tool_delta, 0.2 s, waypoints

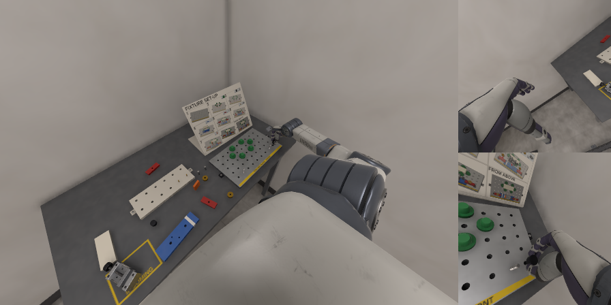R 274 663 647, -2 100 0, -1 0 100, 17, tips 15 30 124, 24 60 126, 7 63 125, -10 43 56, -22 42 51. L -561 238 -238, 0 100 0, 71 0 -71, 96, tips 15 12 123, 21 -106 124, 4 -106 125, -13 -107 122, -28 -104 102. Base. Head -45 50. Camera 722, 0 77 64, 100 0 0

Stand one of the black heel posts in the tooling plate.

R501499506500500500486t501511497i499494498m500496498r500500500l501498501 L499500500 B500500500 E501500
